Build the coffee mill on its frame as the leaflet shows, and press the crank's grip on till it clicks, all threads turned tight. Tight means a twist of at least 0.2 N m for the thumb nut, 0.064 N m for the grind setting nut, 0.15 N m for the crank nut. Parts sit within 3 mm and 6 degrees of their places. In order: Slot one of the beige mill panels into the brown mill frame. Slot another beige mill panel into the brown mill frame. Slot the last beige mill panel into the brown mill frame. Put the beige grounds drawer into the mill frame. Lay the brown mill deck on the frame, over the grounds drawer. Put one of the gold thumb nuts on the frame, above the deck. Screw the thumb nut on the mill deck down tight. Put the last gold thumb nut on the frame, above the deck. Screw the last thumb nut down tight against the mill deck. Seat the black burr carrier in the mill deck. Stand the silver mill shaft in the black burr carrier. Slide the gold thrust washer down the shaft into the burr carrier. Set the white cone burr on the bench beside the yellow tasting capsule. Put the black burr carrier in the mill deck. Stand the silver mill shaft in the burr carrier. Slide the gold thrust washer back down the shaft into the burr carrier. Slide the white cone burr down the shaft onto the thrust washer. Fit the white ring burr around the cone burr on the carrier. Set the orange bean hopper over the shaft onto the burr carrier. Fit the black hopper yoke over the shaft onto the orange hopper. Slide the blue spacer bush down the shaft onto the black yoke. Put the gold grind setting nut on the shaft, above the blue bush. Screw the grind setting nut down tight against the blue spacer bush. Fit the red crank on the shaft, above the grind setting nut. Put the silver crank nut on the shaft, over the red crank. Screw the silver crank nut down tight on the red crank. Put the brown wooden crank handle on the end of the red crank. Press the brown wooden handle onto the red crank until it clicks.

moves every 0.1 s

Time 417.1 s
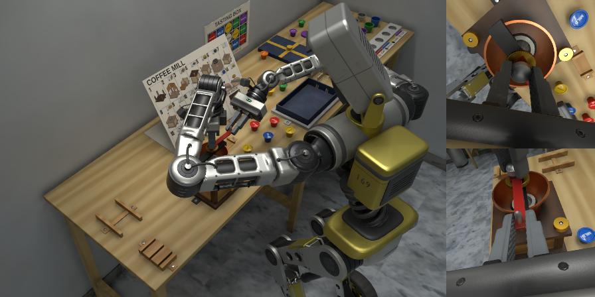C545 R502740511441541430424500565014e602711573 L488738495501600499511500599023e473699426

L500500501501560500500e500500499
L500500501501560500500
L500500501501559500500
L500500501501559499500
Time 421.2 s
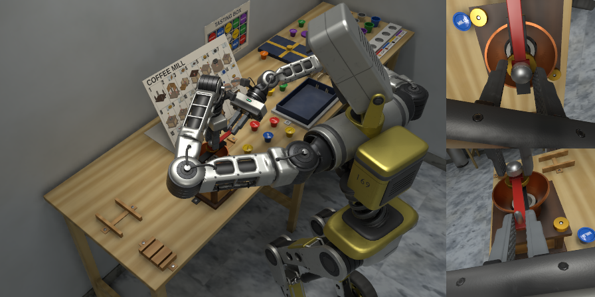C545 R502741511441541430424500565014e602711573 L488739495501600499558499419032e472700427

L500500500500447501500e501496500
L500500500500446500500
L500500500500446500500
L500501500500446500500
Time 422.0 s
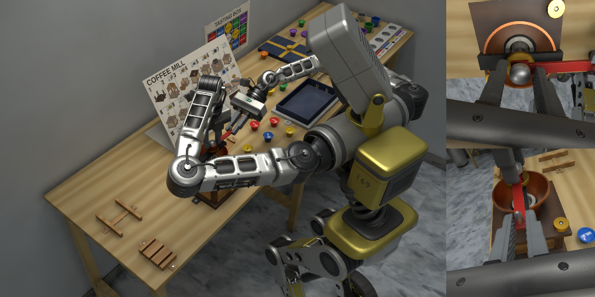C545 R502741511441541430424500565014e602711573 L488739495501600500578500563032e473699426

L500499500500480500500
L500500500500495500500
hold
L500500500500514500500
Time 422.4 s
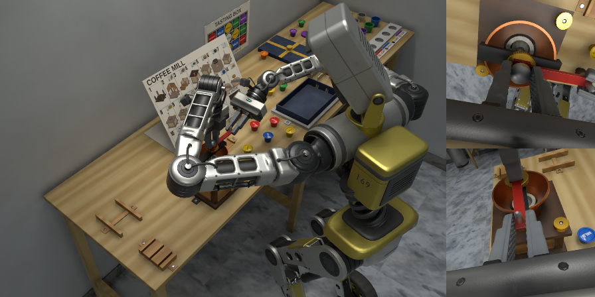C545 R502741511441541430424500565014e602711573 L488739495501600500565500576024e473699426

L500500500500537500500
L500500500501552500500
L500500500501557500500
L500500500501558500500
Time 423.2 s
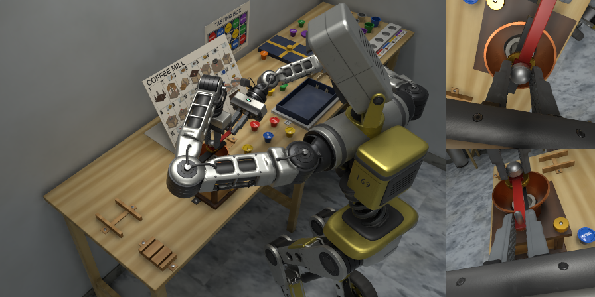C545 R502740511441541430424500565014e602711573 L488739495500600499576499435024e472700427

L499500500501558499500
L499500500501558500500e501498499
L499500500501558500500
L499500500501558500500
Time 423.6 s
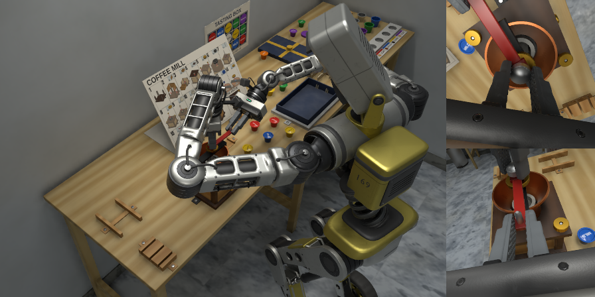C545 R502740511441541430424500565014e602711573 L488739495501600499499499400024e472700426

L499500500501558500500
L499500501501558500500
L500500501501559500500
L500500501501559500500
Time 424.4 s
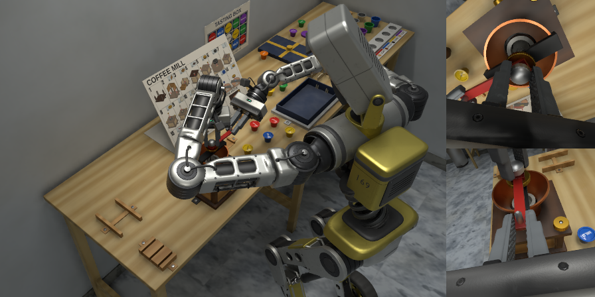C545 R502741511441541430424500565014e602711573 L488739495501600499400501494024e472701427

hold
hold
R499500500500500500504 L500500500500500500510
L500500500500500500509
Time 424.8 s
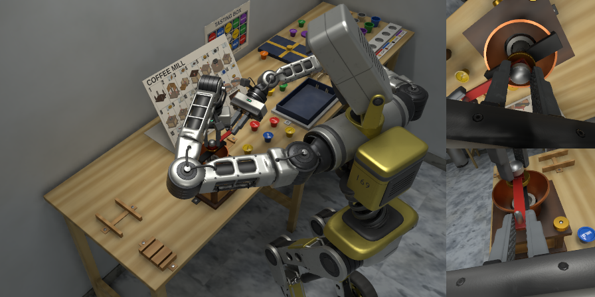C545 R502741511441541431424500565015e602711573 L488739495500600500400500495034e472701427

R500500499
hold
L500500500500488500500
L500500500500465500500
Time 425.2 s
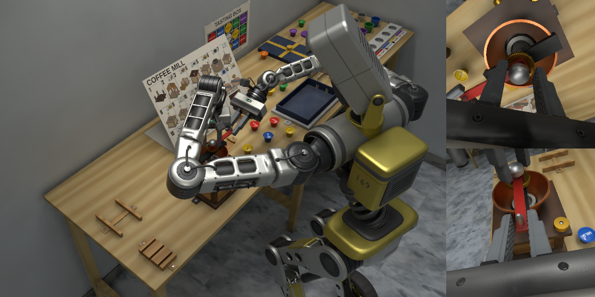C545 R502741511441541430424500565018e602711573 L488739495500600500401500488032e472701427

L500500500500450500500
L500500500500445500500
L500500500500444500500
L500500500500445500500
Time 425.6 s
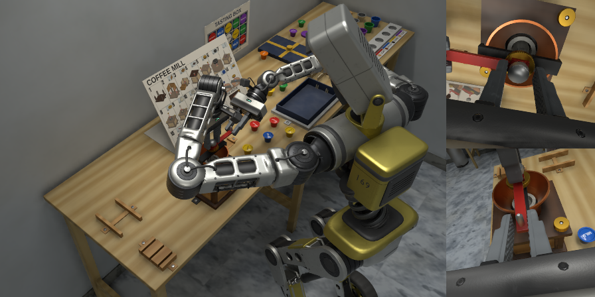C545 R502741511441541430424500565018e602711573 L488739495500600500439500421032e472701427

L500500500500445500500e501495499
L500500500500444500500
L500500500500444500500
L500501500499445499500
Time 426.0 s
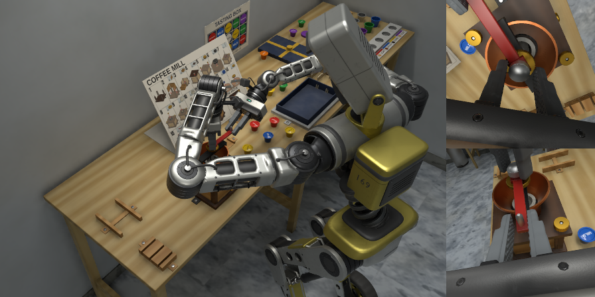C545 R502741511441541430424500565018e602711573 L488739495500600500518500402032e472700426

L500500500499445500500
L500500500500444500500
L500500500500444500500
L500500500500445500500e501496499
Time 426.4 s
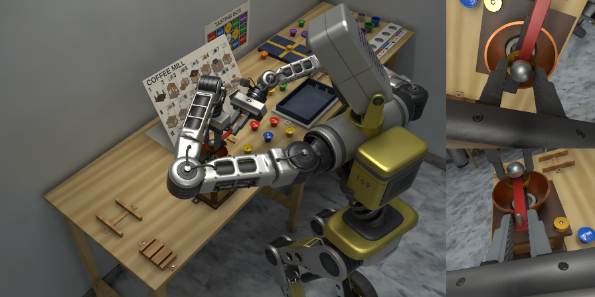C545 R502741511441541430424500565018e602711573 L488739495501600500585499448032e472701426

L500500500499445500500
L500500500500444500500
L500500500500444500500
L500500500499445500500
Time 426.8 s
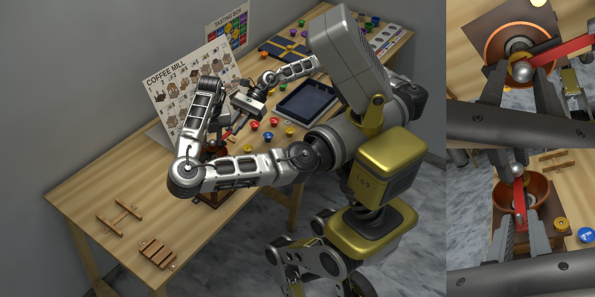C545 R502741511441541430424500565018e602711573 L488739495501600500596499528032e473700426

L500500500499445500500
L500500501499444501500e500496500
L500500500500444501500
L500499500500445500500
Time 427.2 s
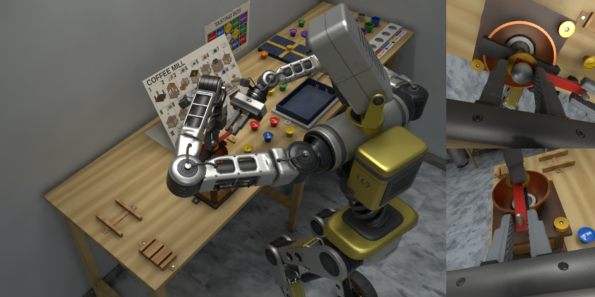C545 R502741511441541430424500565018e602711573 L488739495500600500543500590032e473699426

L500500500500445500500
L500500500499444500500
L500500500499444500500e500497500
L500500500500444500500
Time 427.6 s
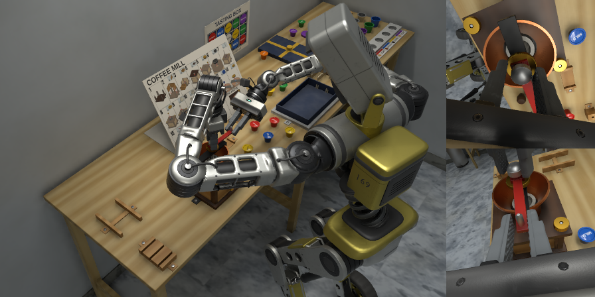C545 R502741511441541430424500565018e602711573 L488739495501600499462501592032e473699426

L500500500500457500468
L500500500500479500500
L500500500
hold
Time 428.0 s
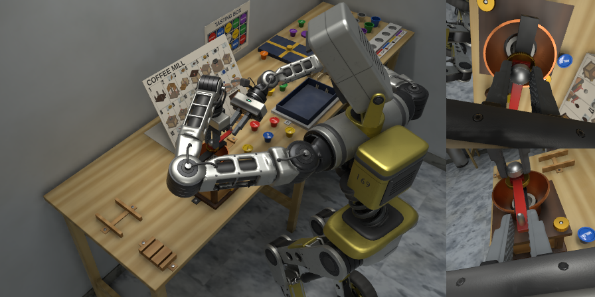C545 R502741511441541430424500565018e602711573 L488739495501600500429500570024e473698426

R500500500500500500494
hold
hold
hold
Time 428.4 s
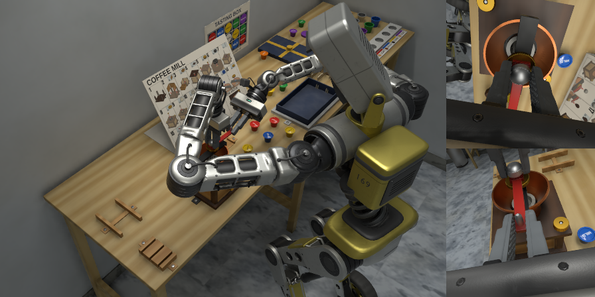C545 R502741511441541431424500565014e602711573 L488739495501600500429501571024e473698426

L501500500500513500500
L501500499500534500500
L502500499500549500500
L502500498500553500500e501498498
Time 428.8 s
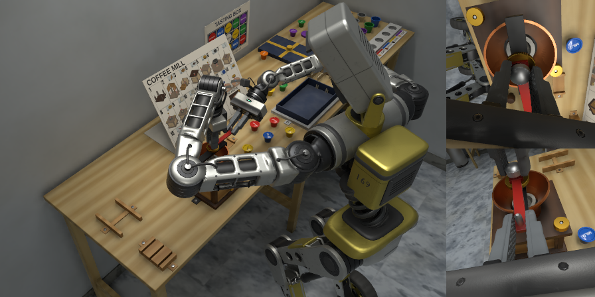C545 R502741511441541430424500565014e602711573 L488739495500600500465500594024e473699426

L502500499500554499500
L501500499500555499500
L500500499500555500500
L500500499501554500500
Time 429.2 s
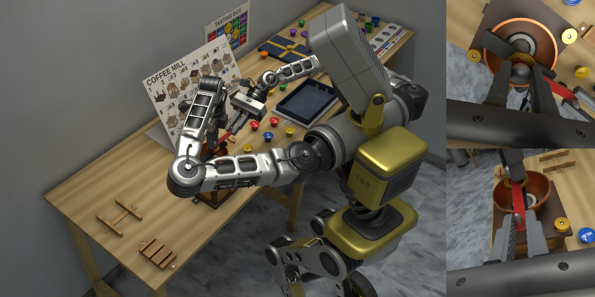C545 R502741510441541430424500565014e602711573 L489739494501600499545500589024e473699426

L500500500501554500500
L500500500501554500500
L500500500500555500500e500499498
L500500499500555499500
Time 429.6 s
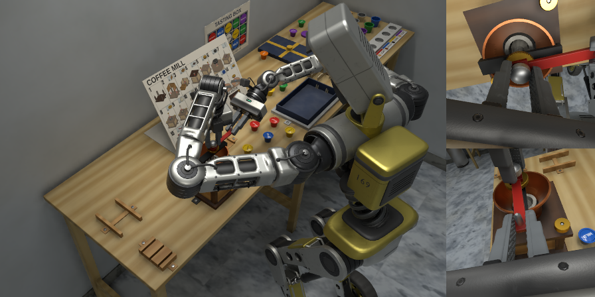C545 R502740510441541430424500565014e602711573 L489739494500600500596500529024e473699426

L500500499500542499500
L500500499500521499500
hold
hold
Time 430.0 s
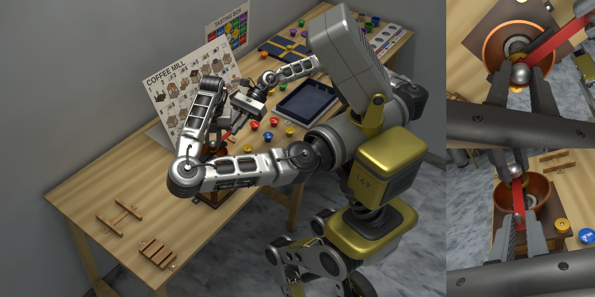C545 R502740510441541430424500565014e602711573 L489739494500600500600500491023e472700426

L500500499500511499500
L500500499500520499500
L500500499500515499500
hold
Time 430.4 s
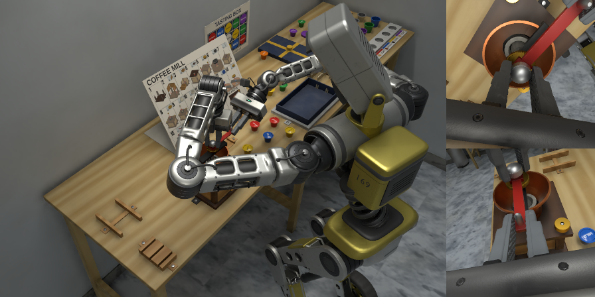C545 R502740510441541430424500565014e602711573 L489739494500600500596500473024e472700426

hold
L501500499500518500500
L501500499500536500500
L501500500500542499500
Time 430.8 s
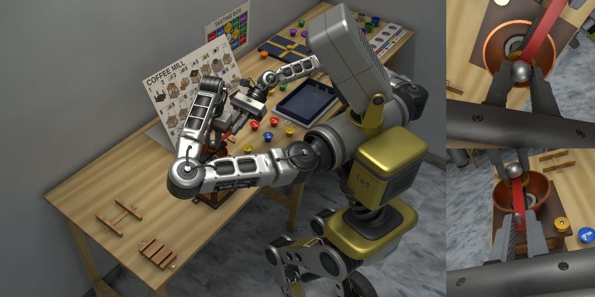C545 R502741511441541430424500565014e602711573 L488739494500600500586500449024e472700426

L501500500500539499510e500499498
L501500500500525499509
hold
hold
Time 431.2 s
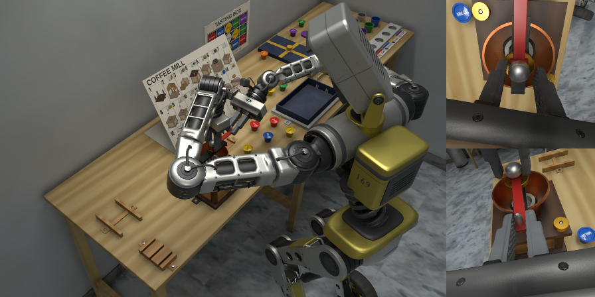C545 R502741511441541430424500565014e602711573 L489739494501600500561499421033e472700426

R500500500500500500512 L500500500
hold
hold
hold
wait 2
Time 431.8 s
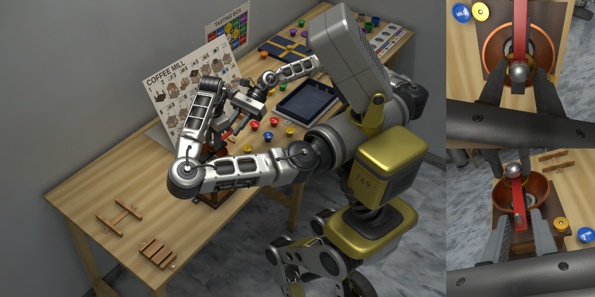C545 R502741511441541430424500565026e602711573 L489739494501600500561499421033e472700426

R504499504497500503500 L500490500
R507498509493500506500 L501480500
R511498513489500509500 L504478499
R515498518488500510500 L507482497
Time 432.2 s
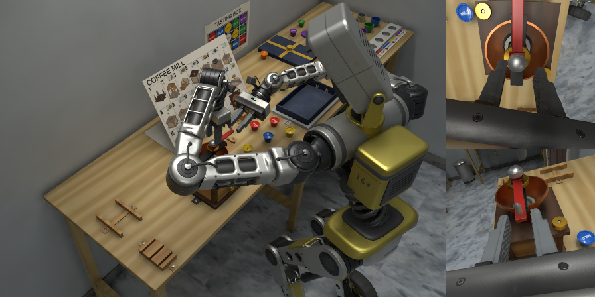C545 R506740515437526427424500565026e608720575 L490731494501600500561500421033e472698427

R522499527491500507500 L516489495
R528500534495500504500 L527498494
R532501539497500502500 L540509495
R534502541 L549518498500499500509e498493512
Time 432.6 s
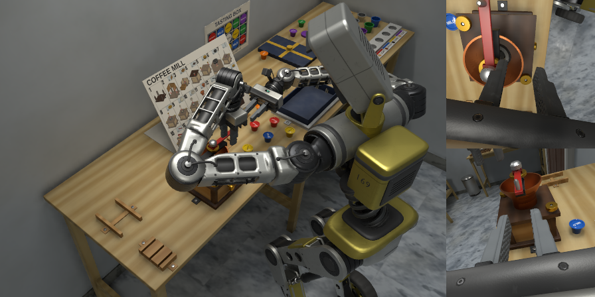C545 R519740530436517425424500565026e624731577 L503732491500600500561500421034e472697429

R535502542 L551525505
R534501541e534496504 L548530514
R533502541e530495502 L542535524500499499500
R530502538e525496501 L536537531
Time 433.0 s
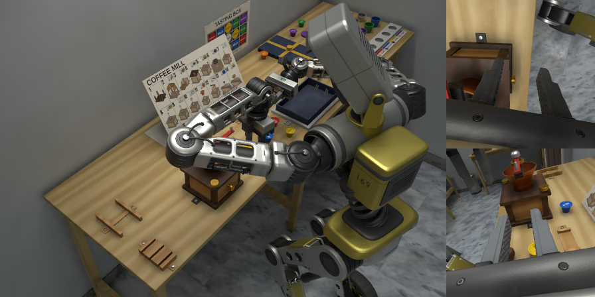C545 R534741548436517425424500565026e639730578 L523746498500600500562500422042e471693445

R523502528 L529538537500499500500
R515500518 L521539541500499500500
R507500509 L513542541
L507543536501499500500
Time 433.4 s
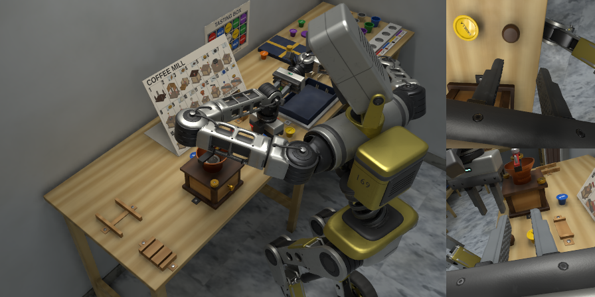C545 R540741555436517425424500565026e645729578 L532763515500600499563499423042e474699470

L502536524
L500526513e503511510
R500500500 L500514506e501504504
L499505502
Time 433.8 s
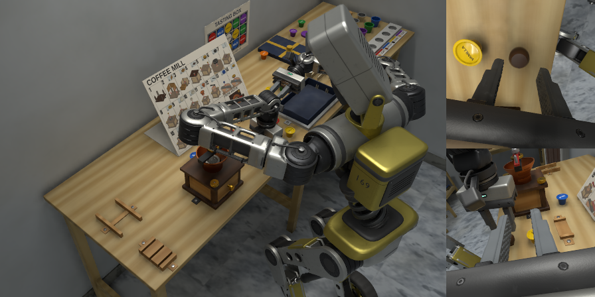C545 R540741555436517425424500565026e645730578 L532772520500600500564500423042e476704476

hold
hold
L500507501
L499515502
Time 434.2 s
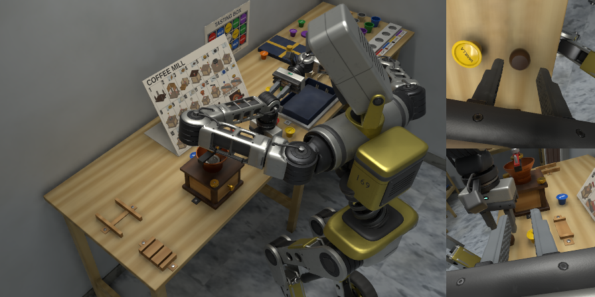C545 R540741555436517425424500565026e645730578 L532775520500600500564500423042e476705476

L499521501
L500522500
L501517500
L500511501
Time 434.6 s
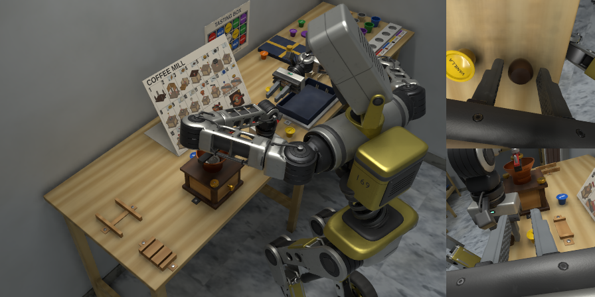C545 R540741555436517425424501565026e645730578 L532783520500600500564500423042e477710477

L500506500
hold
L500500500
L500500500500500500460
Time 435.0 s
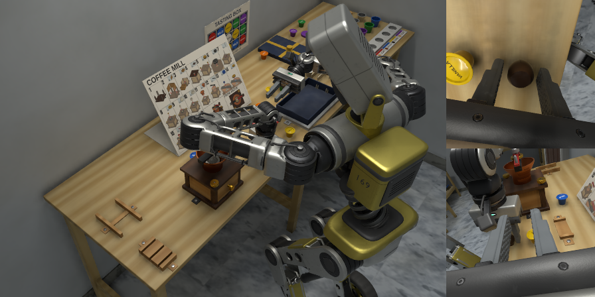C545 R540741555436517425424500565026e645730578 L532784520500600500564500423042e477711478

L500500500500500500460
L500500500500500500469
hold
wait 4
L500491500
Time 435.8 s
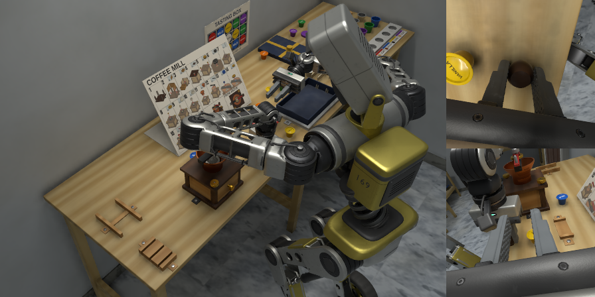C545 R540741555436517425424501565026e645730578 L532783520500600500564500423029e477711478

L500480498
L500468491
R499500499500500500474 L500458484
R494501493 L498454477e494472478
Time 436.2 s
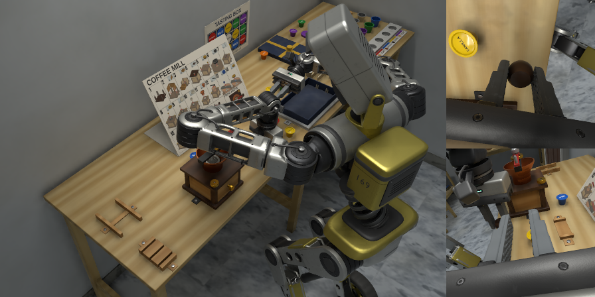C545 R539741555436517425424500565006e645730578 L532768515500600501564500423029e475704473

R488503485 L495453472
R478504473 L491453471
R470506464 L486454473
R466507459 L479454477
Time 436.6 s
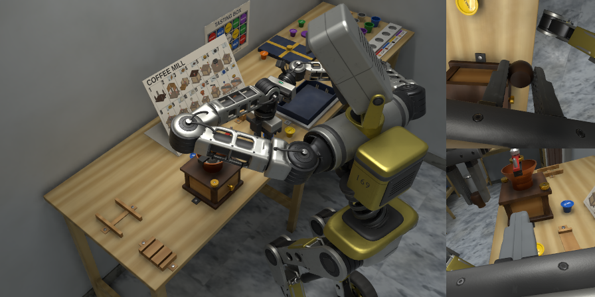C545 R529743542436517425424501565000e637732578 L527747503500600501564501423029e472694459

R465507457 L474455482
R465507457e464503494 L467457490
R466507459e463502492 L462461498
R471506465e467502491 L459469505
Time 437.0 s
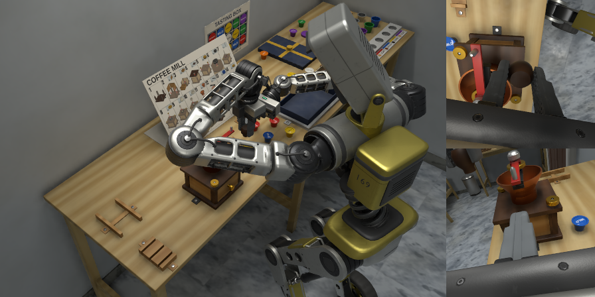C545 R513746524436517425424501565000e621734575 L512729500500600500564500423029e472690443

R476505471501500500500 L459478510
R481503478 L466490512
R485501482 L473502512
R487500484 L483510509
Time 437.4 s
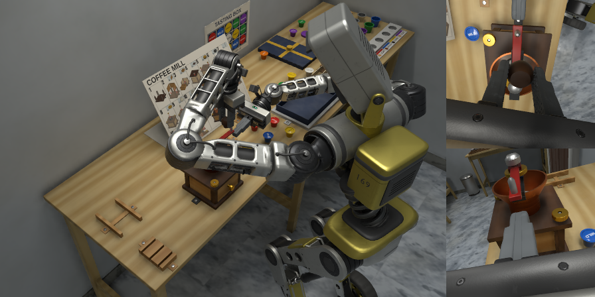C545 R505747514436518425424500565000e611734572 L498727505500600500564500423029e471692442

R488499485 L491514506
R491498488 L496510502
R493497492
R497495496
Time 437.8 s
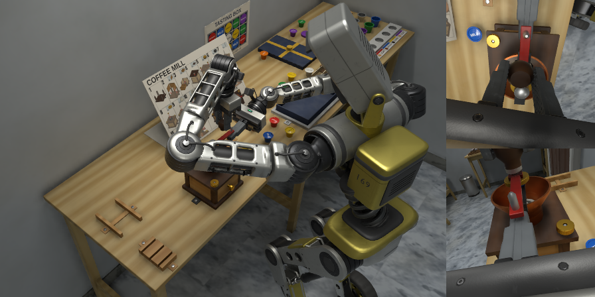C545 R501746509436518425424500565000e606734570 L497730506500600500564500423029e471693442

R499494499
R500495500
R500498500
hold
hold
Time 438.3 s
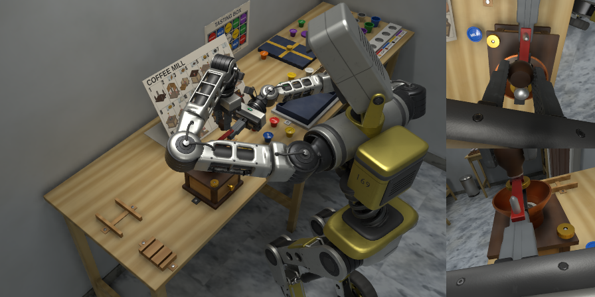C545 R501745509436518425424500565000e606733570 L497730506500600500564500423029e471693442

L507500506
L513501511
L514501513e501493515
L511502511
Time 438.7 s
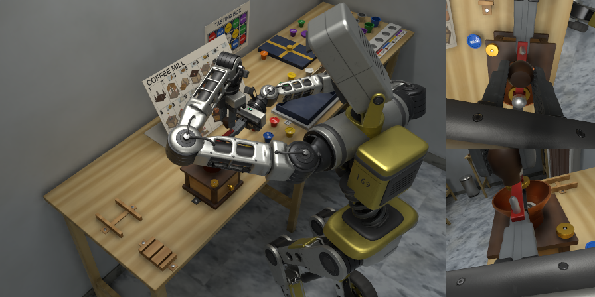C545 R501745509436518425424500565000e606733570 L501730510500600500564500423029e471692447

L507502507
L504503503
L501504500
L500506500
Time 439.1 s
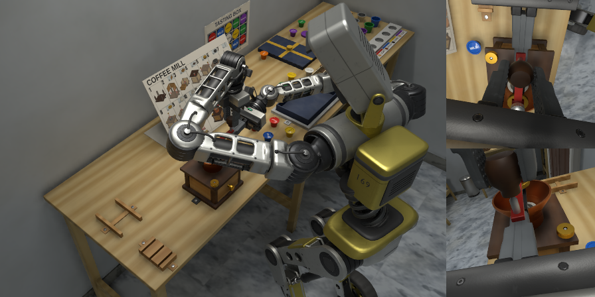C545 R501745509436518425424500565000e606733570 L503731512500600500564500423029e472691449

L500507500
L500508500
L500508500
L500508500
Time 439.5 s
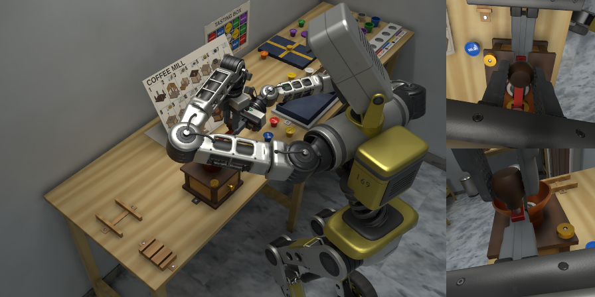C545 R501745509436518425424500565000e606733570 L503735512500600500564500423029e471693449

hold
hold
L500500500
hold
L500500500500500500510
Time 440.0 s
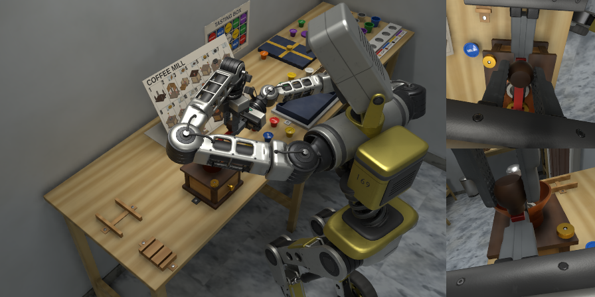C545 R501745509436518425424500565000e606733570 L503736512500600500564500423029e471693448

L500500500500500500509
hold
hold
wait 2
L500493500
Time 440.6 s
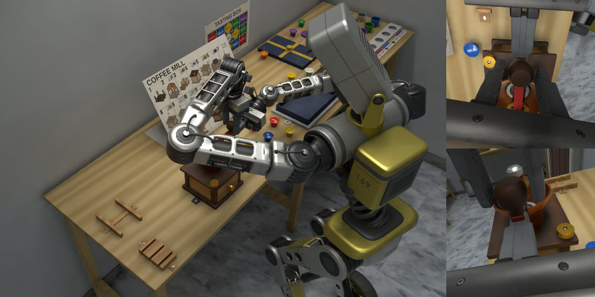C545 R501745509436518425424500565000e606733570 L503736512500600500564500423038e471693448

L500487500
L500484500
L500485500
L500491500
